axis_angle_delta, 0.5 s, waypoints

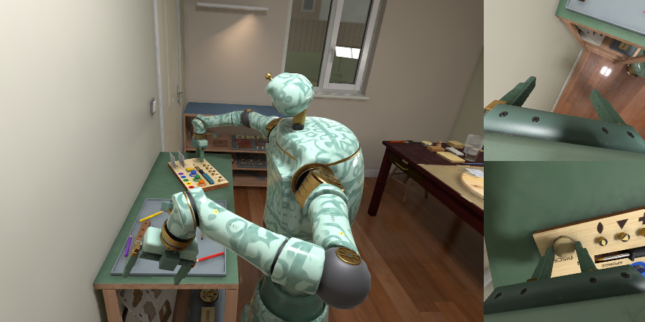R 415 -666 47, 0 0 -100, -41 91 0, 41. L 486 372 220, 42 -9 -90, -90 -16 -41, 105. Base. Camera 367 873 735, -11 -90 -41, -99 10 6

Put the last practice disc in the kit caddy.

right position: 0.0 0.0 -0.5; rotation: 0.93 -0.38 -0.01 0.5; gripper: 5.6
base: 0.0 0.0 0.0
